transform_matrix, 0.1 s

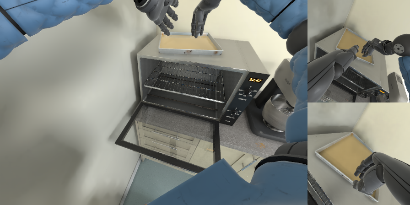R 579 -485 1399, -1 0 -100, 89 -45 -1, 12, tips 17 33 122, 25 60 124, 6 62 124, -14 63 121. L 454 -326 1479, -39 -82 -42, -91 27 31, 27, tips 57 -103 74, 33 -140 101, 6 -153 101, -22 -145 97. Camera 96 -39 1560, 65 -31 -69, -43 -90 0
right matrix: 0.454 0.891 -0.008 0.579 0.891 -0.454 0.001 -0.485 -0.002 -0.007 -1.000 1.399; gripper: 0.012; thumb: 0.017 0.033 0.122; index: 0.025 0.060 0.124; middle: 0.006 0.062 0.124; ring: -0.014 0.063 0.121
left matrix: 0.141 -0.910 -0.389 0.454 -0.504 0.272 -0.820 -0.326 0.852 0.312 -0.420 1.479; gripper: 0.027; thumb: 0.057 -0.103 0.074; index: 0.033 -0.140 0.101; middle: 0.006 -0.153 0.101; ring: -0.022 -0.145 0.097

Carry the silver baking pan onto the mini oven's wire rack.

right matrix: 0.465 0.885 -0.001 0.584 0.885 -0.465 -0.002 -0.485 -0.002 0.000 -1.000 1.394; gripper: 0.011; thumb: 0.017 0.032 0.123; index: 0.025 0.062 0.124
left matrix: 0.188 -0.902 -0.390 0.456 -0.367 0.303 -0.879 -0.349 0.911 0.308 -0.274 1.471; thumb: 0.058 -0.103 0.074; index: 0.033 -0.143 0.096; ring: -0.022 -0.144 0.097
